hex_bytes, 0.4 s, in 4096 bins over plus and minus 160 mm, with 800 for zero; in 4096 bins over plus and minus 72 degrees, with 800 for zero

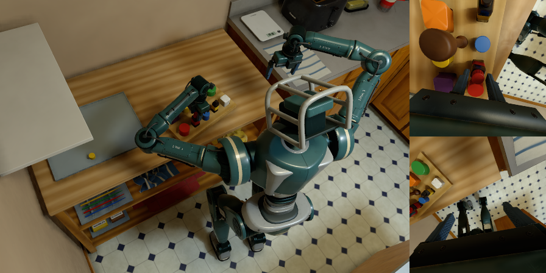R 424 1007 952, 0 100 1, 96 0 29, 110. L 77 1193 843, 0 100 1, 58 0 -81, 38. Base. Camera 1299, 8 85 52, 100 -10 0

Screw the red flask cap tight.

8008008008008008000007FA8037ED80180072BFF0800800800
